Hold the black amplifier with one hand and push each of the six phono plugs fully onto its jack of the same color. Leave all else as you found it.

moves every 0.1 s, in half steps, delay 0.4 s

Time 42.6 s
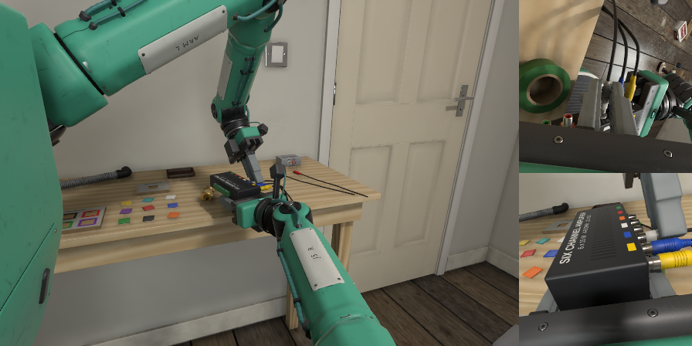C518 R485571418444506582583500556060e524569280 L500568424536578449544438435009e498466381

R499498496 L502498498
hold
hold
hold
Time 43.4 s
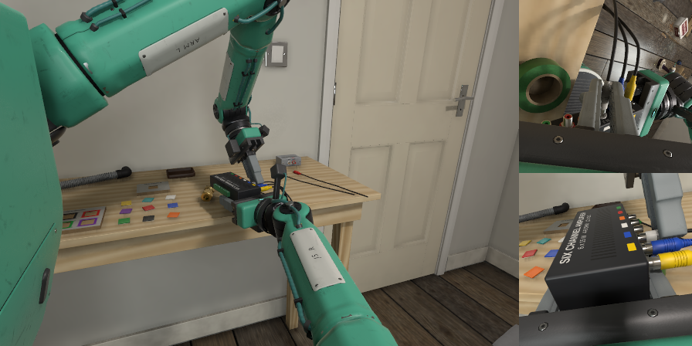C518 R485572418444506582583501556060e524568279 L500568424534578448545438436009e499467381

L498498498500500500500
hold
L498494498
L495486505
L492472513502502500500
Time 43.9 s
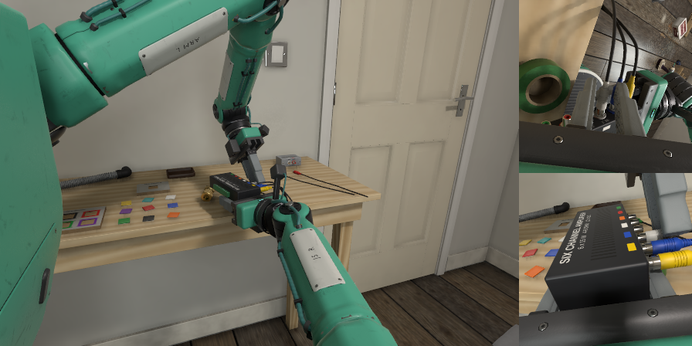C518 R485572418443507582582501557060e524569279 L500568424535578447544437436014e499467382

L489456524504506499500e485482506
L498460543512518498503
L512484567522540499500
L523506586530554500505
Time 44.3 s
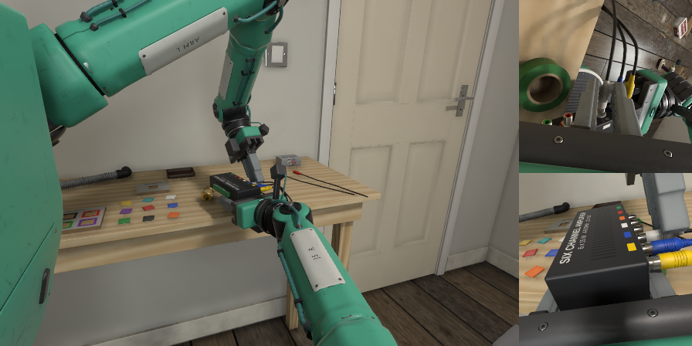C518 R485572418443506582582501557060e524569279 L500567425534578447544437436014e498466382

L528512593534558497500
R497496496 L528510593536560497500
L528508593536560497500e502540530
L528510591534558497504
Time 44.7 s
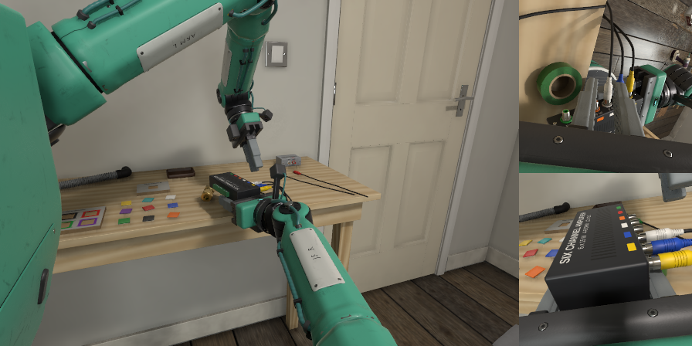C518 R484572418444506582582501557060e524569279 L500561435527582450533443424017e497465384

L527512589534558497500
L527516589534554497500
L529520587530550496500
L529526585526544496500
